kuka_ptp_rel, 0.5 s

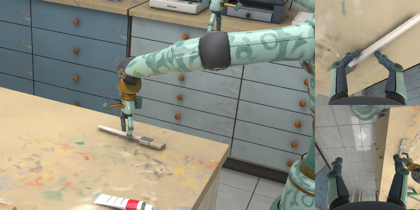R joints 106 16 -85 96 104 -97 -8, 357 27 1143, 0 0 -100, 0 100 0, 83, tips 0 -50 96, 0 49 97. L joints 86 31 -116 50 105 -63 152, 504 245 897, 1 1 -100, 70 -71 0, 25, tips 0 18 97, 0 -18 97. Torso joints 451. Camera 36 1259 1482, 32 -85 -41, -92 -38 7

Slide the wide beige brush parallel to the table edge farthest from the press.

L: PTP_REL {A1 -0.54, A2 -1.29, A3 0.42, A4 -2.00, A5 0.70, A6 -0.84, A7 0.39}
L: GRIP(23.8)
